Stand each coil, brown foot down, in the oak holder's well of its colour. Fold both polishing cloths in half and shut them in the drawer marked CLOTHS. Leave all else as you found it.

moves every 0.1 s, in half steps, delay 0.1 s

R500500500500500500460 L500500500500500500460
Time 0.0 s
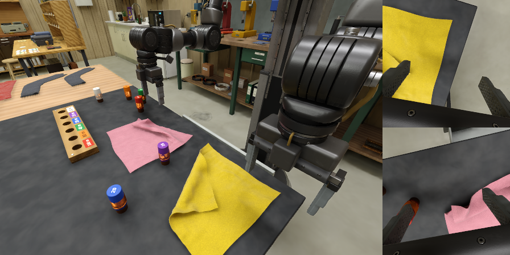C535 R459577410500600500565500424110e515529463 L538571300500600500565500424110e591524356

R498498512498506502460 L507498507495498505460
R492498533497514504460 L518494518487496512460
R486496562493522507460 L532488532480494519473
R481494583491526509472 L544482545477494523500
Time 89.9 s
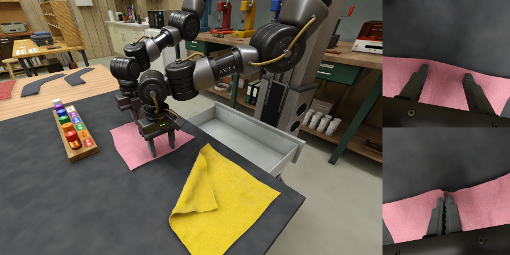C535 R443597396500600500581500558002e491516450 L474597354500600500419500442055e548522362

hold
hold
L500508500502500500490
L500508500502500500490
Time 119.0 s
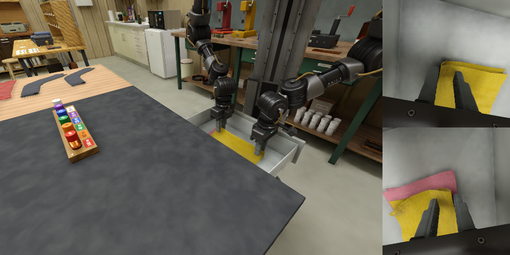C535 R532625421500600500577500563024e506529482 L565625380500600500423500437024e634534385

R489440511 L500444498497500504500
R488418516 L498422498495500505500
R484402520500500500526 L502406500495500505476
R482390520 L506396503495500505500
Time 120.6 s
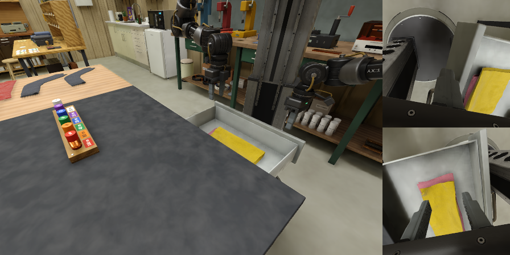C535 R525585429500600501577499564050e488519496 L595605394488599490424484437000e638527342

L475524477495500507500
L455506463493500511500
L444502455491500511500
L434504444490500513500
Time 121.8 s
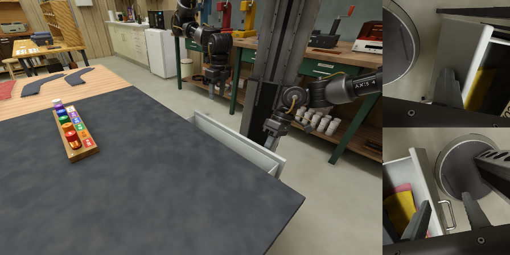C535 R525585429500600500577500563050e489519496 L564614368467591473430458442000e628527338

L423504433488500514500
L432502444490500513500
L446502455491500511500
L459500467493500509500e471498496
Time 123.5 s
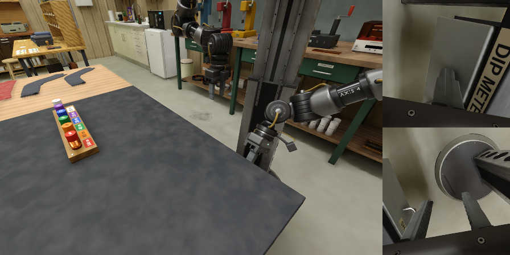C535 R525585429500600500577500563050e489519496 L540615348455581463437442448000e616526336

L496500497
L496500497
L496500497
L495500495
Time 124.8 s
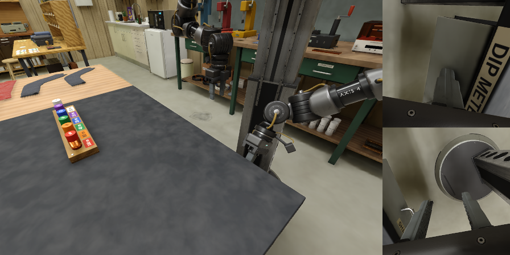C535 R526585429500600500577500564050e489519496 L539615347456582463437442448000e616526336

hold
hold
L498500498498500502500
hold
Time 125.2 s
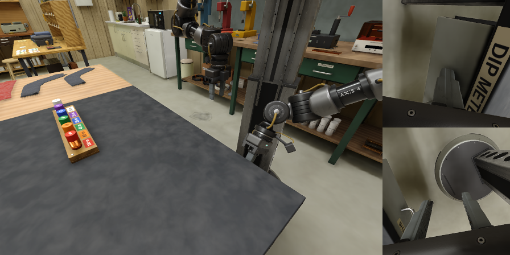C535 R525585429500600501577500563050e489519496 L539615347456582463437443448000e616526336

hold
L512492513508502497500
L528480527515502492540
L548466540523502487540
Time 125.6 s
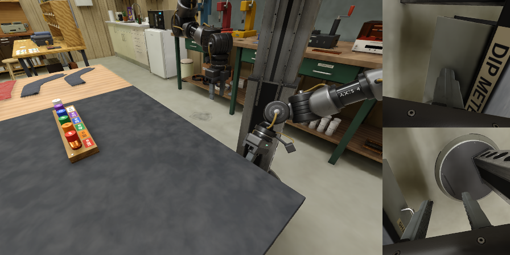C535 R525585429500600500577500563050e489519496 L539615347455581463437442448000e616526336

L557452549524502485540
L562438555526504485540
L560430557526504485527
L555430553526504485500
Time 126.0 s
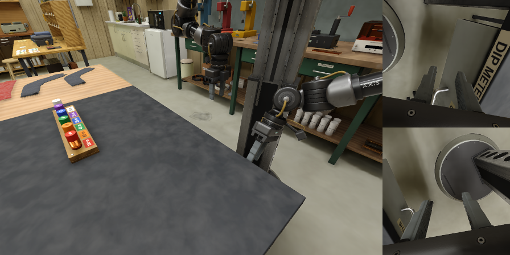C535 R525585429500600500577500563050e489519496 L548608355462589475432455442031e628524332

L549436548524502485500
L539450535519502488500
L534462526513502492500e541514555
L520480514507502495500e520508534
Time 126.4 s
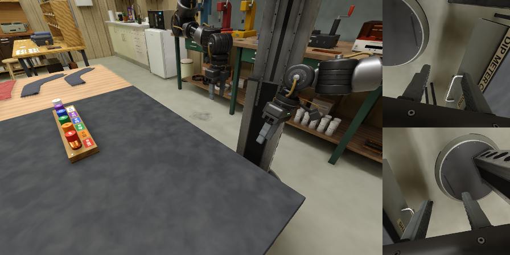C535 R525585429500600501577500563050e489519496 L559594365472596493427474437050e643524338

L507492507e506504515
hold
hold
hold
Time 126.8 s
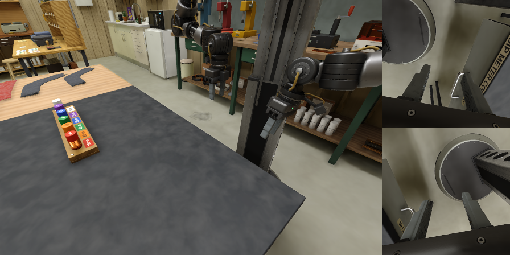C535 R525585429500600500577500563050e489519496 L561592367474596496426477437050e645525342

hold
hold
hold
hold
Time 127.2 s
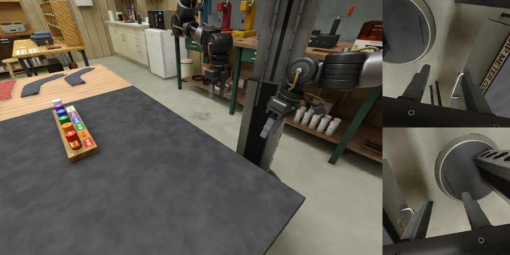C535 R525585429500600500577500563050e489519496 L561592367474596496426477437050e645525342

hold
hold
hold
hold
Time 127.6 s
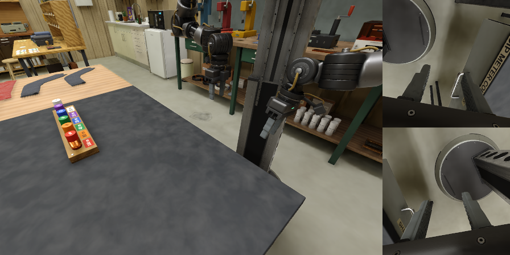C535 R525585429500600500577500563050e489519496 L561592367474596496426477437050e645525342

hold
hold
hold
hold
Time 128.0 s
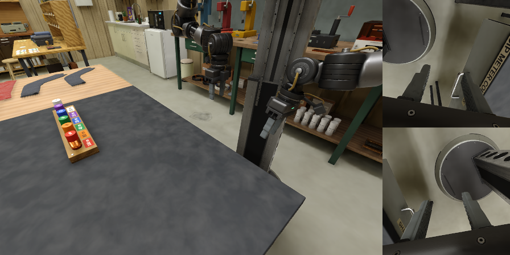C535 R525585429500600500577500563050e489519496 L561592367474596496426477437050e645525342

done
